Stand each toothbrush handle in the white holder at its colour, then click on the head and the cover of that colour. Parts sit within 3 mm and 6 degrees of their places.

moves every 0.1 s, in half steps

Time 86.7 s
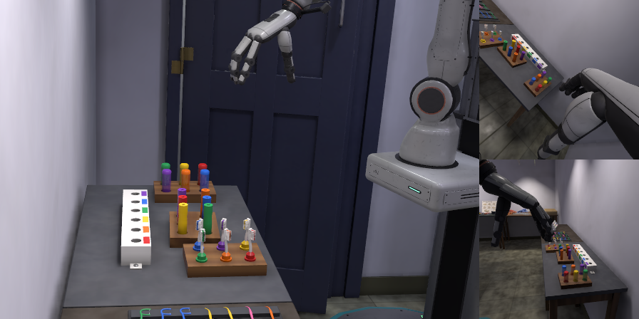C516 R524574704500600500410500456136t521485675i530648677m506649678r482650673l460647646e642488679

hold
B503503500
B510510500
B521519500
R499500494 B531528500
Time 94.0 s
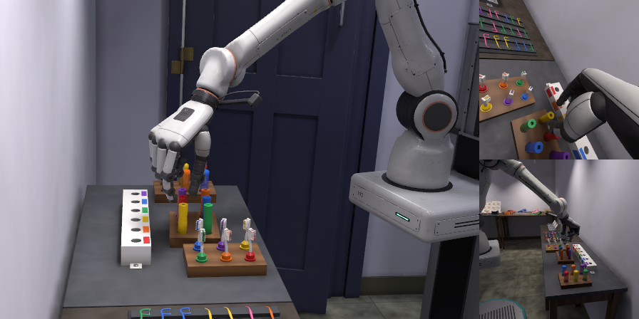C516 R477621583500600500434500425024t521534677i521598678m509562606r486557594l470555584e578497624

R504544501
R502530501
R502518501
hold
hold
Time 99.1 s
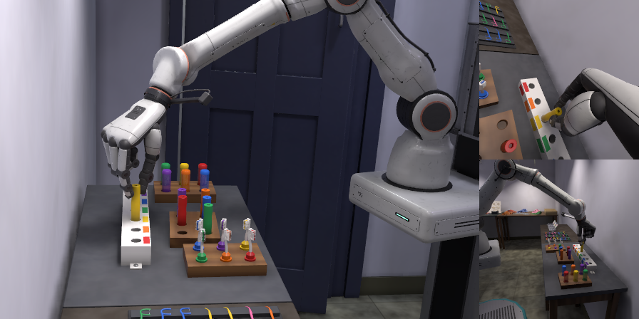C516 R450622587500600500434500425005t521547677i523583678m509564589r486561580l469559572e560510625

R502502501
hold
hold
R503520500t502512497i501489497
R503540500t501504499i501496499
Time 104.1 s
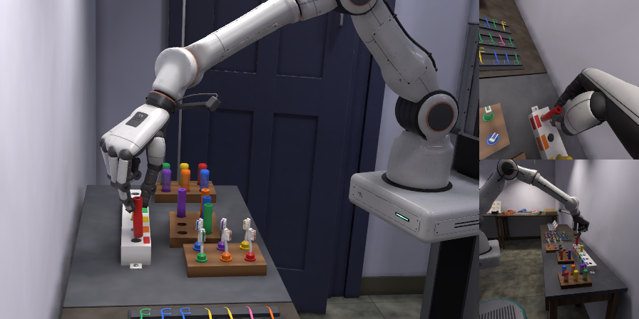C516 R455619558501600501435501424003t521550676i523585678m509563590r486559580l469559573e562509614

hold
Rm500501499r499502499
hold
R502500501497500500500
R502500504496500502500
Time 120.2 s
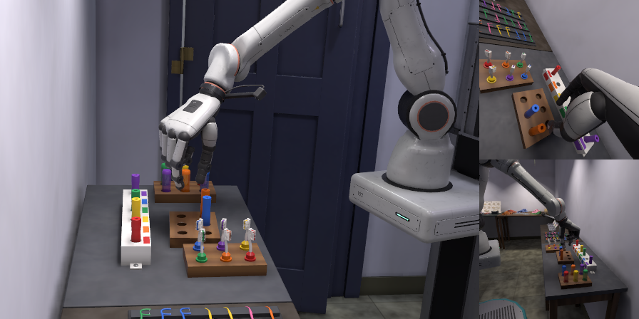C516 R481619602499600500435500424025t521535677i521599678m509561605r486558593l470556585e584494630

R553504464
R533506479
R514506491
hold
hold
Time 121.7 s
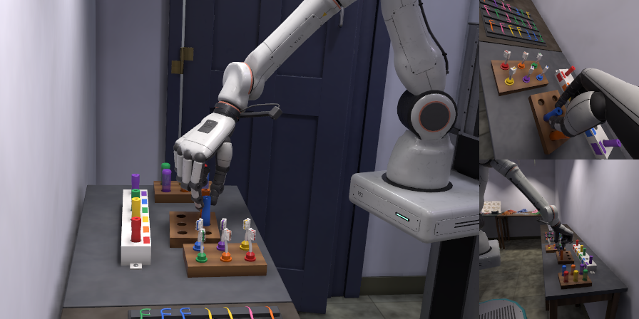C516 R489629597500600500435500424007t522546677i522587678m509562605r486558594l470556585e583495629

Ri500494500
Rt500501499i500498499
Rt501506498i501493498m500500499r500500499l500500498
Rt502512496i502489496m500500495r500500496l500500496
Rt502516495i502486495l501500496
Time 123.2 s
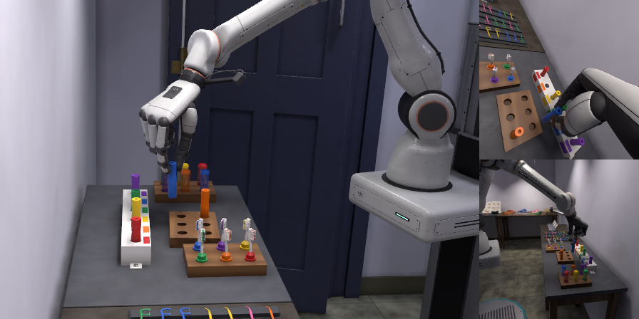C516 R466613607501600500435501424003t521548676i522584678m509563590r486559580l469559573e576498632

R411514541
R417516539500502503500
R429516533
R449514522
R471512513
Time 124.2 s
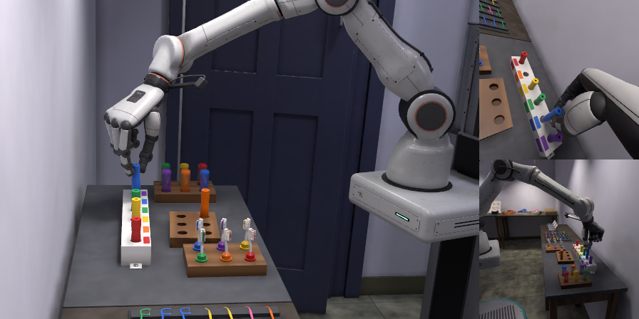C516 R446618615500600500434500425004t521548676i522584678m509564589r486560579l469560572e558511636

R503506500493500510500
R503512502
R502514501
R503510500t503514496i502486495r499501500
hold
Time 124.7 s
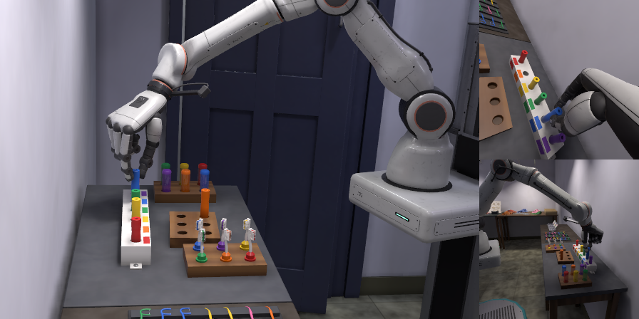C516 R446621615496600497434495425004t521548676i522584678m509564589r486561579l469560572e558511637

hold
hold
R500520500t502511497i502490497
R500540500t501504499i501496499
R503542500498500499500t500499500i500501500
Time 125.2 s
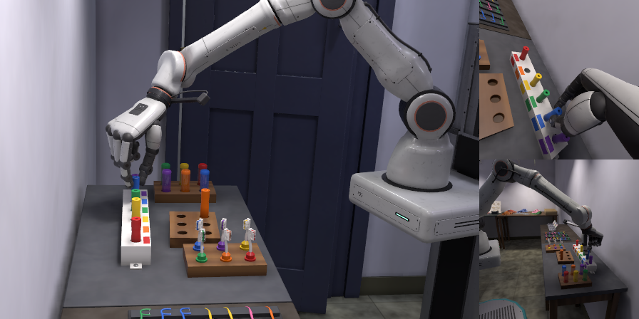C516 R446627615497600497434495425005t522548676i523584678m509564589r485561580l469560572e556513637

R503524500t500499500
R502510501t500498500i499502500
R503498500t500498500i499502500
R503482500t500494500i499506500m500499503r500499502l500499502
R507466498t500489500i499511500r500500505l500500504
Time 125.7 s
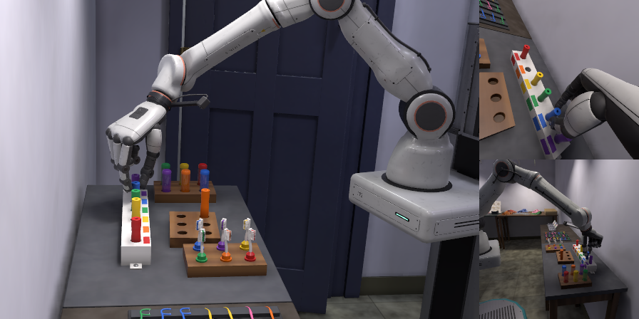C516 R446627615496600496434495425012t521542676i522589678m509563590r485560581l468559573e555514637

R531460495i500511500m500498510r500498505l501498505
R561460490501500498500i500507500m500499506r501496506l502497508
R588470485m500497507r501497506
R599482483504498498500m500498505r500498505l500500504
R605492482m500499505l500500503
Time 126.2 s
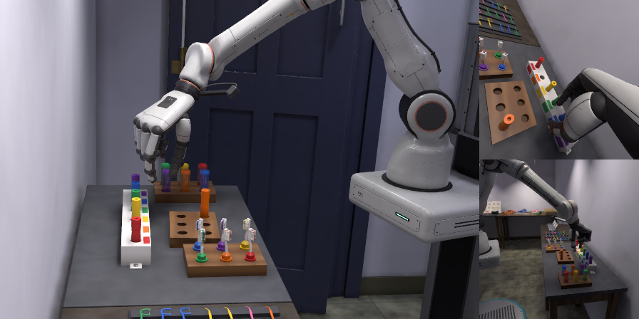C516 R465620612496600498435496424023t521534676i522599678m509559601r486557590l469557582e570502635

R605494482501500496500r500500503
R598498485502500494500m500501502r500500503
R584502487m499501502l501499501
R559506491502498494500r500501502
R536508494m500501502r500501501
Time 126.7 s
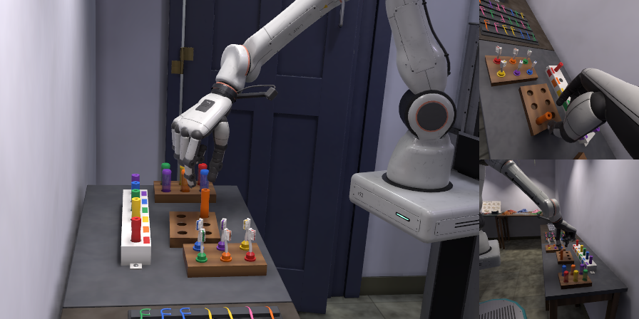C516 R487620609499600500435499424024t521534676i522599678m509560604r486557594l470555585e587493632

R517504497m500502502
R506500499501500498500
hold
hold
R502500501
hold
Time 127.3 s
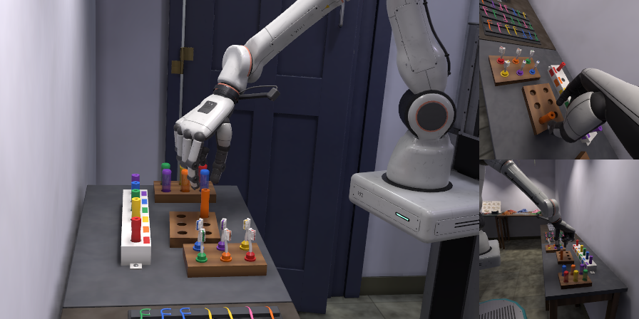C516 R488621609500600500435500424025t521534676i522599678m509562605r486557594l470555585e587493632

R503504500t500504500i500494499
R503514500
R502524501t500504500i500495500
R502530501t500503500i500497500
R502528501t500503500i500496500
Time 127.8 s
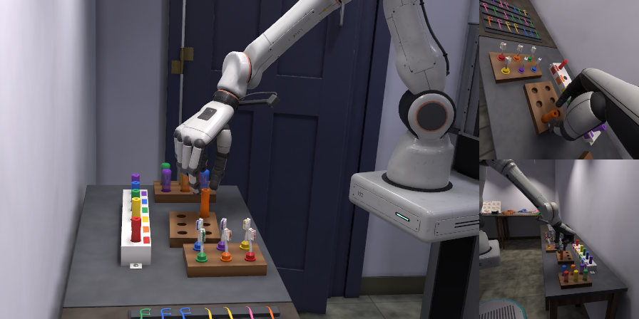C516 R488625609500600500435500424018t521539676i522594678m509562605r486557594l470555585e584494632

R502522501t500503500i500495500
R500512500t500504500
Rt500504500i500496500
Rt500504500i500495500
Rt500504500i500495500
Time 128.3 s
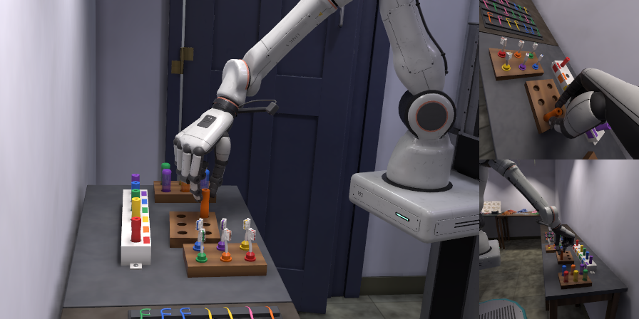C516 R488629609500600500435500424009t522544676i522587678m509562606r486557594l470555585e582495632

Rt499504500i500495500
Rt499504500i500495500
Rt500504499i501495498m500500499r500500499l500500499
Rt502509497i502490496m500499495r500500496l501501497
R502486501t502514495i502486494l501501496
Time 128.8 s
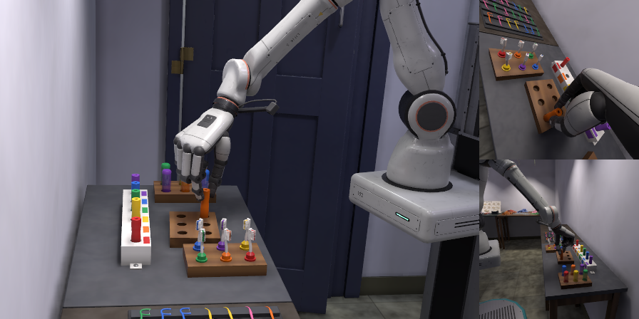C516 R488629609500600500435500424006t521546677i522583678m509562605r486557593l470555584e582495632

R502462501i502487496m500500495r500500496l501501496
R495434494t502515496m500500495r500500496l501501496
R483414480r500500496
R464420461i502487496m500500496r500501496l500501497
R445442443t502514496m500500496r500501496l500500497
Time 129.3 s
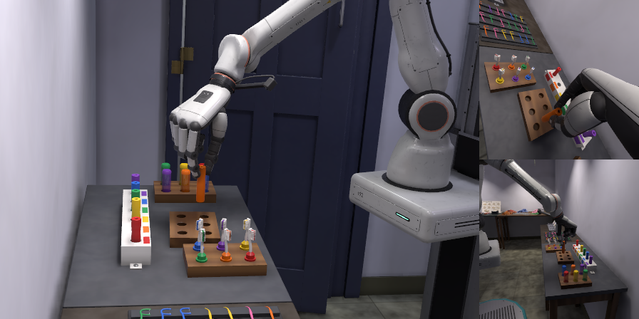C516 R484612605499600500435500424004t521547676i523583678m509562597r486557586l470557578e589492631

R431470428
R425494423m500500496r499501496l500501497
R423508422m500500496l500501497
R426516421
R430522427m500501497r500502498l500501498
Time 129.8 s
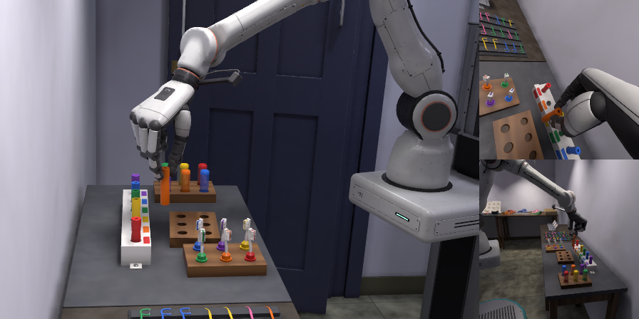C516 R464610584501600501435501424004t521547676i523583678m509562591r486558581l469558573e573500624

R435528433
R451530449
R472528470m500501499r499502499
R489520487
R497510498
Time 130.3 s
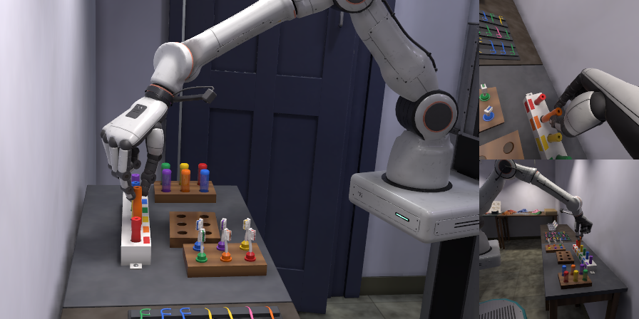C516 R453618572501600501435501424005t521547676i523583678m509564589r485561579l469559572e562508619

R500502500
hold
hold
R503502500499500502500
R503506500498500503500
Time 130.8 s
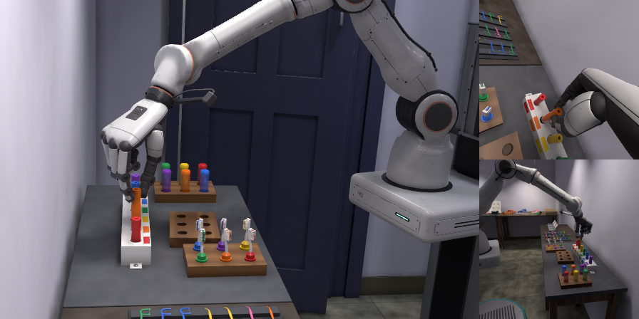C516 R453618572500600500435500424005t521547676i523583678m509564589r485561579l469559572e562508619

R503512500
R502514501
R502510501t503514496
hold
hold
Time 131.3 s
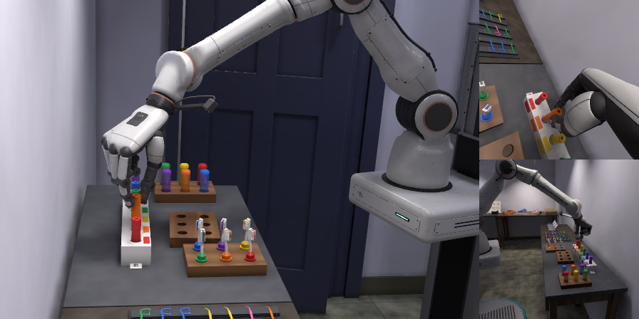C516 R453621572499600499435498424005t522547676i523583678m509564589r485561579l469559572e561509619

hold
hold
R503520500t502507498i501493498
R503540500t499500500i500499500
R502542501t500499500i500501500
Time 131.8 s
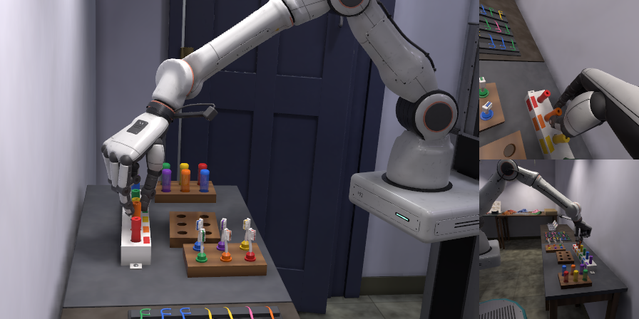C516 R453627572499600499435499424007t521546676i523584678m509564589r485561579l469559572e560510619

R500526500t500499500i500502500
Rt501498500i500502500
R503498500t500498500i499503500
R502482501t500491500i499510500m500498506r500498505l501498505
R506464499t500490500i499512500m500499506
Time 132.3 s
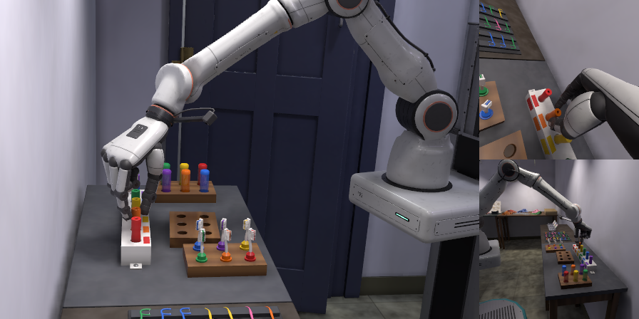C516 R453627572499600499435498424016t521540676i522591678m509563592r485560582l469558575e559511619

R525448486497498498500i499510500m500498511r500497509l501497508
R550446469494496495500m499500506r500499506l500499505
R572462456495494494500t500499500m499501506r500500505l500500504
R583482447493494492500m500500503r500500503l501500502
R590496442493494492500m500500503r500500503l501500502
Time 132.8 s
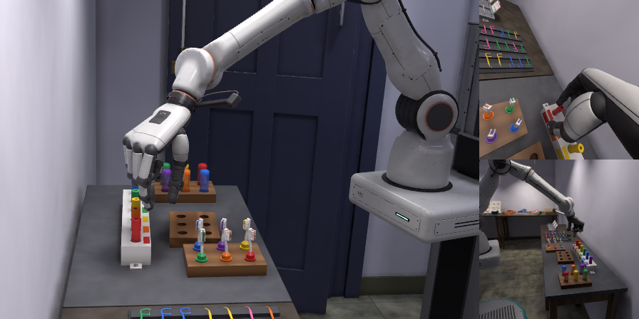C516 R469618561503600494438497422025t521534676i521599678m509562601r486558591l469556582e569503618

R590502442492496494500m500500503l501500502
R584506445490496493500m500500503r500499502l501500502
R573508454491494491500m500500503r500499502
R554510467491494491500l501499501
R531510481492494494500
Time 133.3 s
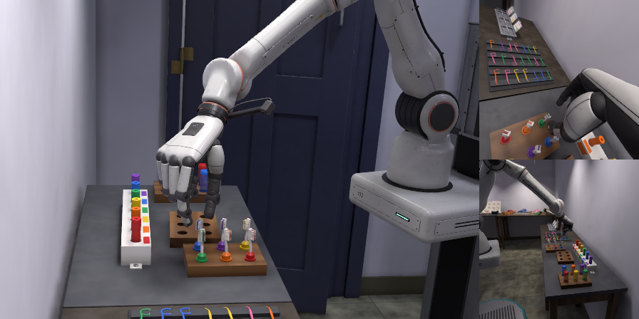C516 R488620548509599487441495419025t521534676i521599678m509562605r486557594l470555584e577499616

R515506493
hold
R502498501500500497500
hold
hold
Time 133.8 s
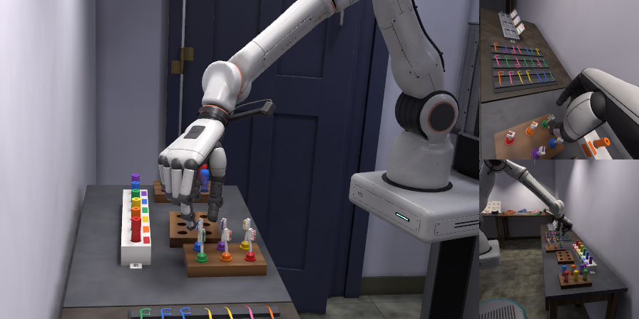C516 R489620548511598486442495419025t521534676i521599678m509562605r486557594l470555584e577499615

hold
hold
R500498503
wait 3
R502518504t500504500i500494499
R502538504
R500556503t500504500i500494500
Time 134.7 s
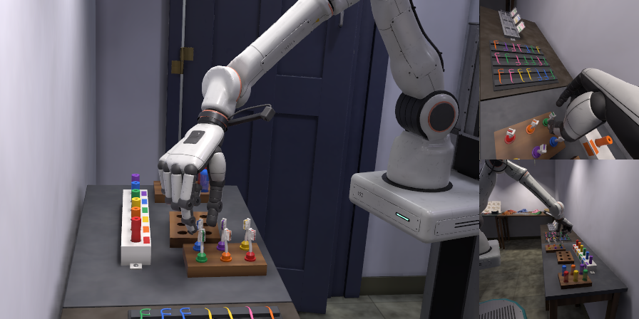C516 R489624548511598486442495419020t522537676i521595678m509562605r486557594l470555584e575500615

R500560503t500504500i500496500
R502550501i500496500
R502534501499500502500t499503500i500495500
R502516501t499504500
Rt500504500i500495500
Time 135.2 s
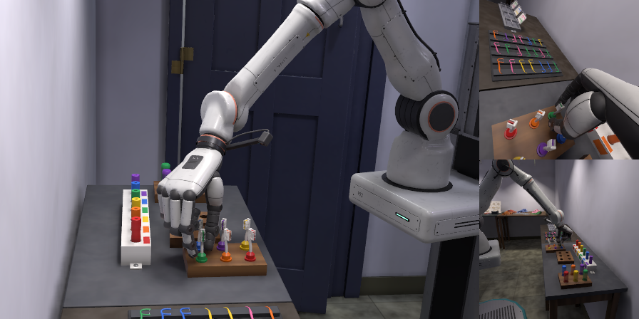C516 R489636548511598486442495419012t521542676i522589678m509562605r486557594l470555584e568505613

Rt500504500i500495500
Rt500504500i500495500
Rt500504500i501495500
Rt500504500i501495500
Rt500504500i501495500
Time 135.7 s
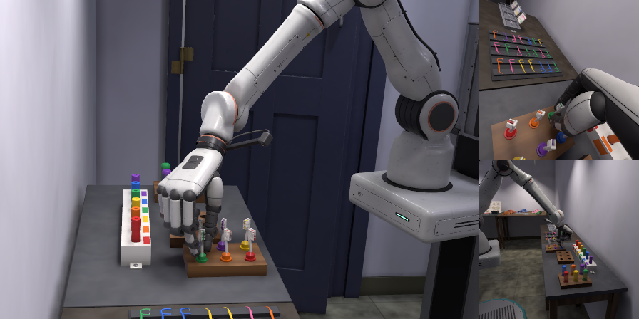C516 R489636548511598486442495419002t521548676i523582678m509562605r486557594l470555584e568505613

Rt500504500i500495500
Rt500504500i500495500
Rt500504500i501495500
Rt500502500i501497500
Rt500503499i501496498r500500499
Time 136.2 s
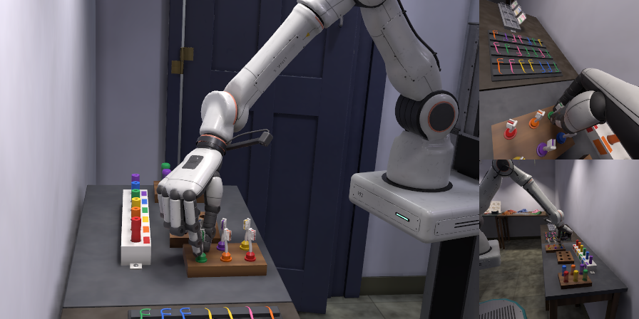C516 R489636548510598486442495419000t521552677i524576679m509562605r486557594l470555584e568505613

Rt501507498i501492497m500500496r500500496l500501497
Rt501510497i501490496l501500496
Rm500500495r500500496l501501496
Rt501510497i502490497m500500495r500500496l501501496
Rr500501496
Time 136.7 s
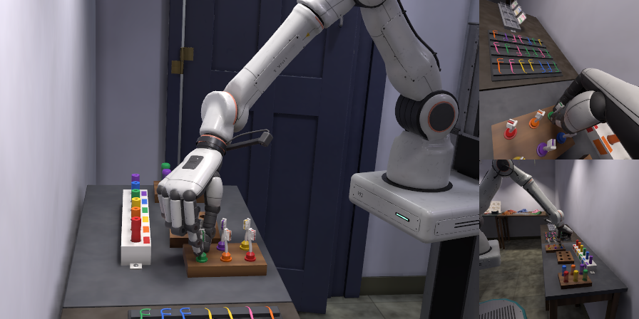C516 R489636548510598486442495419000t521553676i523575678m509562599r486557588l470556580e568505613

Rm500500496r500501496l500501497
Rm500500496r500501496l500501497
hold
Rm500500496r500501496l500501497
R502494501m500500496l500501497
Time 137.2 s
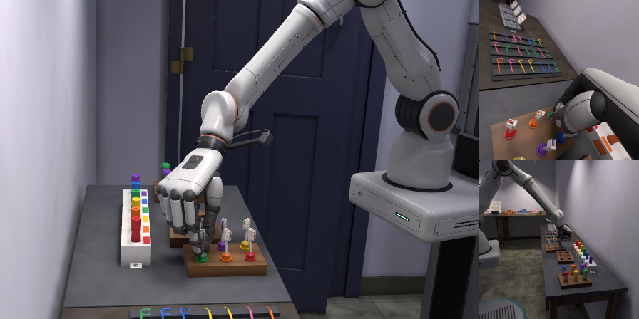C516 R489636548510598486442495419000t522553676i524575679m509562594r486558583l469558575e568505613

R502472501
R499444504m500501497r499502498l500501498
R489418519
R476408537
R459418557
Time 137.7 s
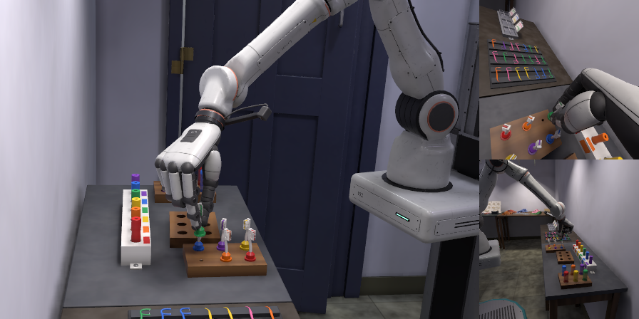C516 R486621552510598486442494419000t521553676i524575679m509563589r486560580l469560572e575500617

R444438573
R436462584
R434478590
R433490592
R431496591
